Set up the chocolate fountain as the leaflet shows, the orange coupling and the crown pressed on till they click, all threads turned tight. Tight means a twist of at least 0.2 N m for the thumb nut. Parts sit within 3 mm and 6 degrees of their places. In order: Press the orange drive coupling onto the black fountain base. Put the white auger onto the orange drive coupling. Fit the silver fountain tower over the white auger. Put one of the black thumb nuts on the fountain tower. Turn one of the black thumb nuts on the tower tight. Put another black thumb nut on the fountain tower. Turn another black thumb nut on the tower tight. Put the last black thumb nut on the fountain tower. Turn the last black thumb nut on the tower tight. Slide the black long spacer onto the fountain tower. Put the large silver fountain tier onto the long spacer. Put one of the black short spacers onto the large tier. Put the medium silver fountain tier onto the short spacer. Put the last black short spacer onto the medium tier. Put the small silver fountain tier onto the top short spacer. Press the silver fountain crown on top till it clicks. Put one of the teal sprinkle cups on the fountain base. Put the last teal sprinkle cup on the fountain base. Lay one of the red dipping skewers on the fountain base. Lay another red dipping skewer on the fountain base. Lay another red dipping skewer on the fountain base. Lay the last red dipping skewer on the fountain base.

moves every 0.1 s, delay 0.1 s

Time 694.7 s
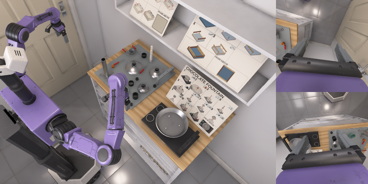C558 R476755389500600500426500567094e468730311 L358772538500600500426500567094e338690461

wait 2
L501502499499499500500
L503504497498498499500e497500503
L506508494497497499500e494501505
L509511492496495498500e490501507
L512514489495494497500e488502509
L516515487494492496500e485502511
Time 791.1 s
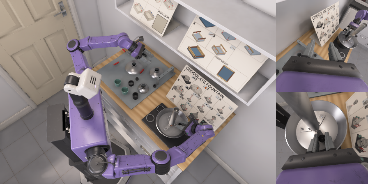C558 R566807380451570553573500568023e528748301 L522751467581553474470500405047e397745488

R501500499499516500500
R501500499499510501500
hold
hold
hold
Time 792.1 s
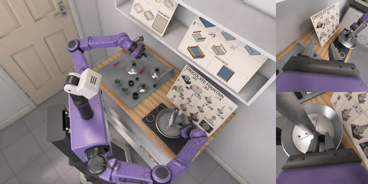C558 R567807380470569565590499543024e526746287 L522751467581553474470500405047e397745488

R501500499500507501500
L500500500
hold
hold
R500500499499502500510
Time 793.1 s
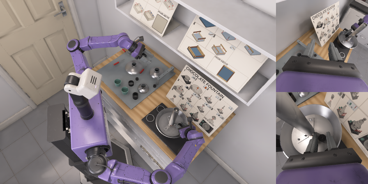C558 R567807380476570568595500533031e525744284 L522751467581553474470500405047e397745488

R508481479
R515472463502506500500
R522468450503511501500
R529469440504517501500
R532471435505520501500
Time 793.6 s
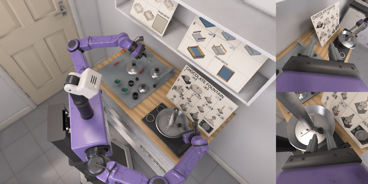C558 R573798367482568571597500525031e522741276 L522751468581553474470500405047e397745488

R535474433505522501500
R535475433505522501500
R536475433505522500500
R535475433504521500500
R535475433504521499500
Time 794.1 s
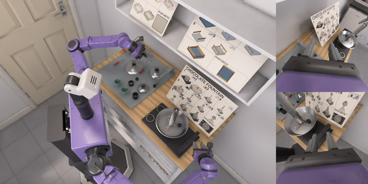C558 R589786337508562578600500490031e510740256 L522751467581553474470500405047e397745488

R535475433504520499500
R535474433505520499500
R535475435505519498500
R530478442505517498500
R525481453504514498500
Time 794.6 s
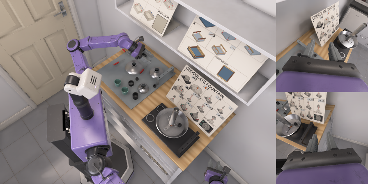C558 R602776311529557577594500465031e505741251 L522751467581553474470500405047e397745488

R517487466504510498500
R512491478502507499500
R506496489
hold
hold
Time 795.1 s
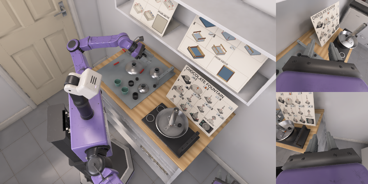C558 R609771299539554575589500454031e504741249 L522751467581553474470500405047e397745488

R500500500
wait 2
L497504502500503501491
L492510506501507502500
L484524513501510503500
L475538520502511505500
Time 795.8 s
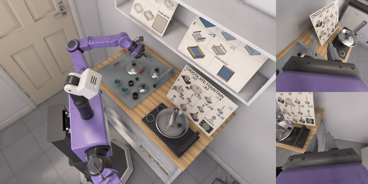C558 R609771299539554575589500454031e504741249 L521753468579554471466500406038e397745488

L467552527503512507500
L461560531504513508500e477499487
Re500498500 L459565533505513508500e483497488
L459568533505513508500e486497491
L461570531505513508500e492498495
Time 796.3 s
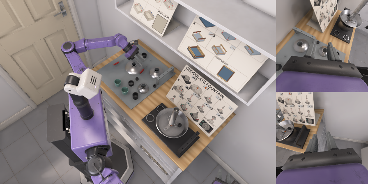C558 R609771299539554575589500454031e504741249 L506776480567563461450500414038e388746483

L464572529504512507500e498500499
L471573524503512505500e506501504
L478572519502511503500
L487567511502509502500
L494558505501506501500
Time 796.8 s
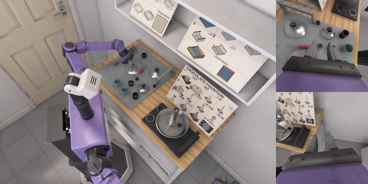C558 R609771299539554575589500454031e504741249 L493806490555569453436500424038e388746483

L499544500
L502529497
L502515497
L501506498501500500500
hold
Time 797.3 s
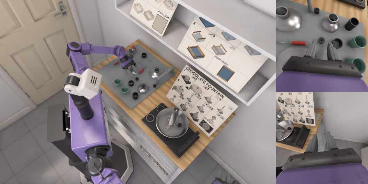C558 R609771299539554575589500454031e504741249 L493821490553569451433500426038e393749487

hold
L507509494
L514518488
L517522485
L514518488
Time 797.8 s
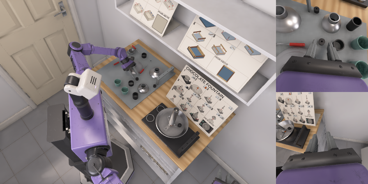C558 R609771299539554575589500454031e504741249 L496825488553569451432500426038e395750488

L508511493
hold
hold
L500499499500500500462
hold
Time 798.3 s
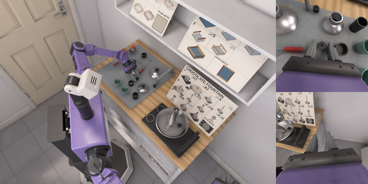C558 R609771299539554575589500454031e504741249 L498829486553570452433500426038e399751489

L500500500
hold
hold
hold
L501488499e496496499
L503477496500501500500e493494498
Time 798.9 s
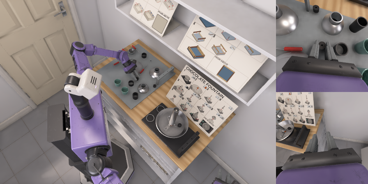C558 R609771299539554575589500454031e504741249 L498828486553570451432500426023e399751489

Re499497500 L509467484500503500500e496493498
L516465469500506500500
L526466452500510500500
L534467440500512500500
L538470432500513500500
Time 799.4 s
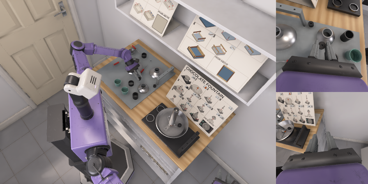C558 R609771299539554575589500454031e504740250 L505816475549570448427500431023e399749489

L540472430500512500500
L541473429500511500500
L542475429499511499500
L542476428499510499500
L542478428499510499500e566504501
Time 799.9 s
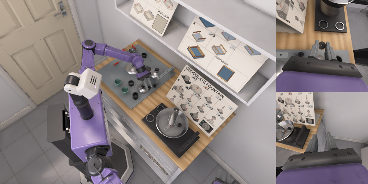C558 R609771299539554575589500454031e504740250 L522804446539570440416500445023e417752494

L542478428500510500500e571504496
L542479428500510500500
L542479428500510499500
L542480429500510499500
L540483432500510499500
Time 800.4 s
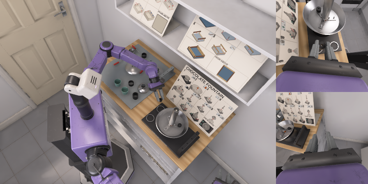C558 R609771299539554575589500454031e504740250 L540795416529570435409500459023e447753493

L536488439499510499500
L526499455499507499500
L517508471499505499500
L508516487
L503520496
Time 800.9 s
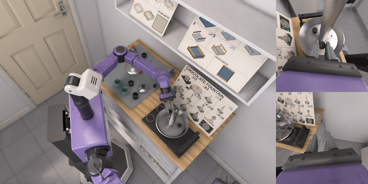C558 R609772299539554575589500454031e504740250 L552793394522569431405500470023e471752481

L501520501
L500519501
L500517500
L500515500
L500510500
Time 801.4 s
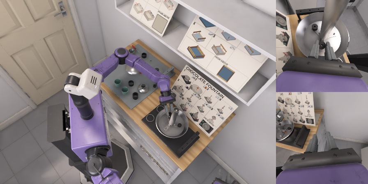C558 R609771299539554575589500454031e504740250 L553802394522569431405500470023e472756480

hold
hold
hold
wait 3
L500500501501500501500
hold
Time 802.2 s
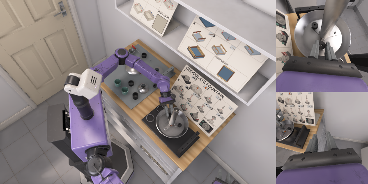C558 R609771299539554575589500454031e504740250 L553803394522569431405500470023e472756480

L500501500
L500503500
L500504500
L500504500
L500504500
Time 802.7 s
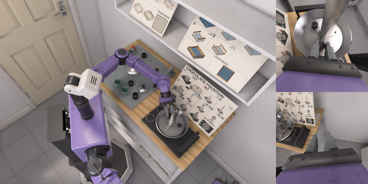C558 R609771299539554575589500454031e504740250 L553804394521570432405500470023e473757479

L500504500
hold
hold
hold
L499502501
L499504500
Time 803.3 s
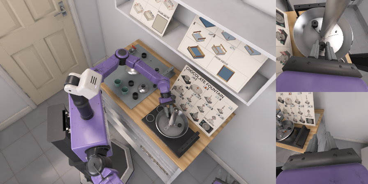C558 R609771299539554575589500454031e504740250 L553805394521570432405500470023e473757479

hold
L500502500
hold
hold
L500501500500500500510
L500501500500500500505
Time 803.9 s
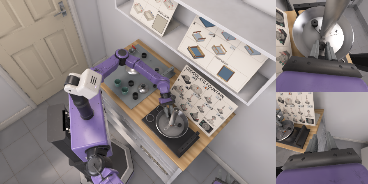C558 R609771299539554575589500454031e504740250 L553806394521570432405500470026e473757479

L500500500
hold
L499500500
L497501499500501500500
L498502493
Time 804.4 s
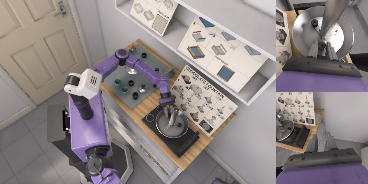C558 R609771299539554575589500454031e504740250 L552807394521570432405500470028e472758479

L501502485
L505501483499501500500
L508501486
L505500500
L500499518
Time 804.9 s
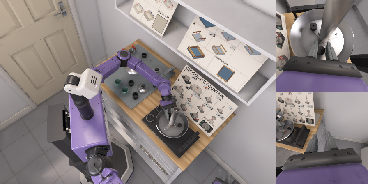C558 R609772299539554575589500454031e504740250 L554807390520569431404500471028e476758476

L494499525
L491499519
L494500503
L500500483
L506500475
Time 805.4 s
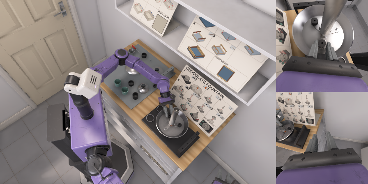C558 R609771300539554575589500454031e504740250 L552807395521569431404500471028e472758480

L509500481
L506500499
L500500519
L493500525
L491500519
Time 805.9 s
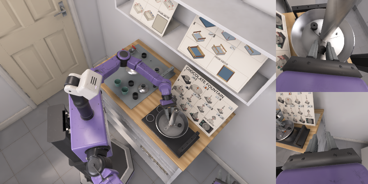C558 R609771299539554575589500454031e504740250 L554807392520569431404499472029e475758477

L494500502
L500500482
L506500476
L509499482
L506499499
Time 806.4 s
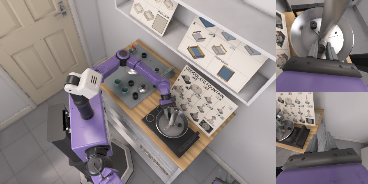C558 R609771299539554575589500454031e504740250 L553807390520569431404500471028e474758478

L500499518
L494500525
L491500519
L494500502
L500500483
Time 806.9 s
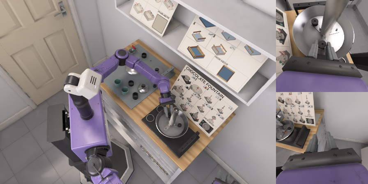C558 R609771299539554575589500454031e504740250 L552807396521569431404500471028e472758479

L506500476
L509500482
L506500498
L500500518
L494500525
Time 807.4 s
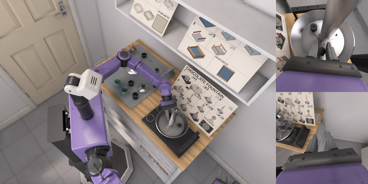C558 R609772299539554575589500454031e504740250 L554807391520570431404499472029e475758477

L490500519
L494500503
L500500483
L506500475
L509500481
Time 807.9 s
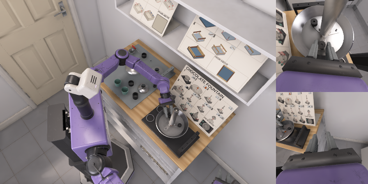C558 R609771300539554575589500454031e504740250 L553807393521569431404500471029e472758479

L506499499
L500499519
L494499525
L491500519
L494500503
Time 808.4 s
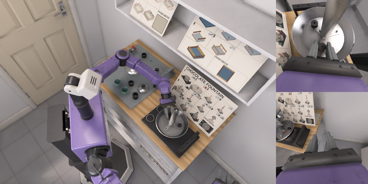C558 R609771299539554575589500454031e504740250 L553807394520569431404500471028e473758478

L500500483
L506500476
L509500482
L508500491
hold
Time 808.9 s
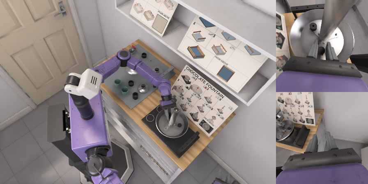C558 R609772299539554575589500454031e504740250 L554807390520570431404500471028e475758477

hold
hold
hold
L498500514
L494500524
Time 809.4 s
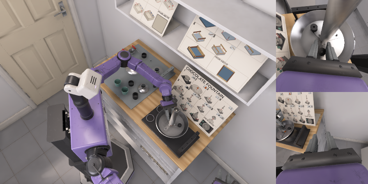C558 R609771299539554575589500454031e504740250 L555807389520569431404499472029e476758476

L491500525
L491499514
L496500493
L503500477
L509500477
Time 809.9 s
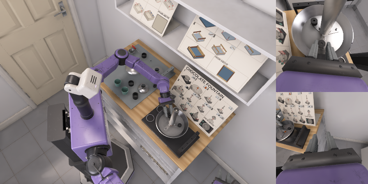C558 R609771300539554575589500454031e504740250 L552807394521569431404500471029e472758480

L509500487
L503500509
L496500524
L491500524
L492500513
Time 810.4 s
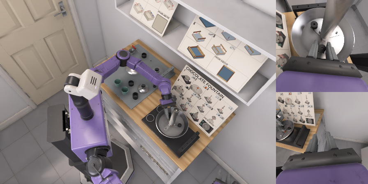C558 R609771299539553575589500454031e504740250 L553807393520569431404500472028e474758478

L497500491
L503500476
L508499477
L508499488
L503499509
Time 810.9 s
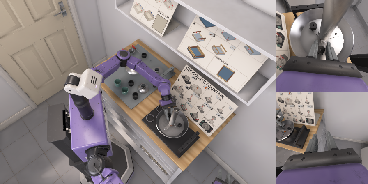C558 R609772299539554575589500454031e504740250 L554807389520570431404500471028e475758477

L497500524
L492500523
L491500512
L497500492
L503500477
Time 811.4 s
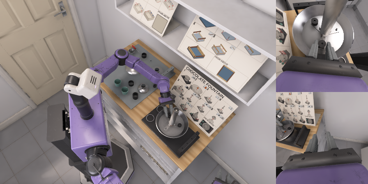C558 R609771300539554575589500454031e504740250 L552807396521569431404500471028e472758480

L508500477
L509500488
L503500509
L497500524
L491500524
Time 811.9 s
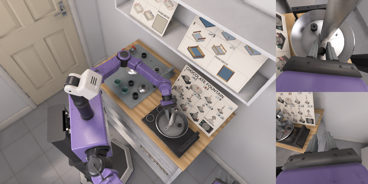C558 R609771299539553575589500454031e504740250 L554807392520569431404499472029e474758478

L492500513
L496500491
L503500476
L508500477
L508500488
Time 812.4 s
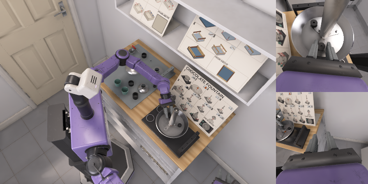C558 R609771300539554575589500454031e504740250 L553807392521569431404500471028e473758479

L503500509
L497499524
L492500523
L492499512
L497500492
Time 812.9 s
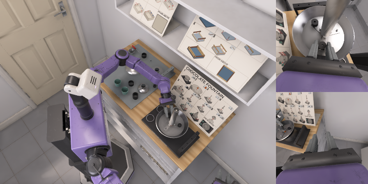C558 R609771299539554575589500454031e504740250 L553807395520569431404500471028e473758479

L503500477
L508500477
L509500488
L503499509
L496499524
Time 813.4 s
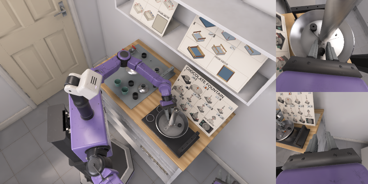C558 R609772299539554575589500454031e504740250 L554807389520570431404500471028e476758477

L491500524
L491500513
L496500492
L503500476
L509500476
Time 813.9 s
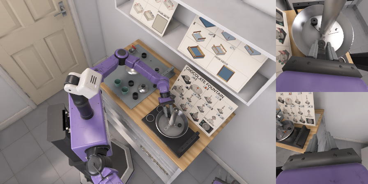C558 R609771300539554575589500454031e504740250 L552807393521569431404500471029e473758479

L509500485
L507500496
hold
hold
hold
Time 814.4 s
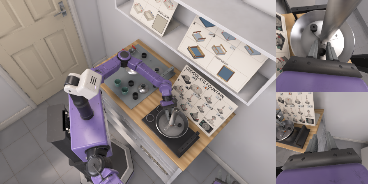C558 R609771299539554575589500454031e504740250 L555807389520569431404499472029e476758476

hold
L498500514
L494500524
L491500524
L491499513
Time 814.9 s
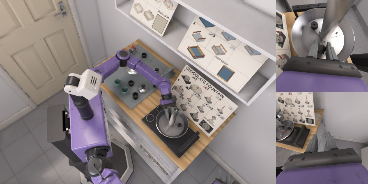C558 R609772299539553575589500454031e504740250 L553807394520569431404500471028e473758479

L496500494
L503500478
L508500477
L509500486
L503500508500500500500
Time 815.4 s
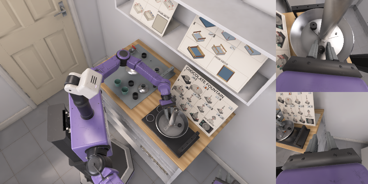C558 R609772299539554575589500454031e504740250 L554807390520570431404500471028e475758477

L496500523
L491500524
L491499513
L497500492
L504500477
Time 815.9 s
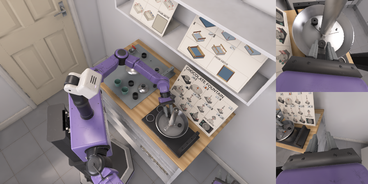C558 R609771300539554575589500454031e504740250 L552807396521569431404500471029e472758480

L508500476
L508500488
L503500508
L497499524
L492500524
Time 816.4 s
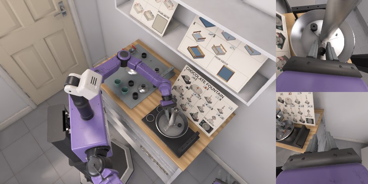C558 R609772299539553575589500454031e504740250 L554807392520570431404500471029e474758478

L491499513
L496500493
L503500477
L508500476
R500500498501500499500 L509500485
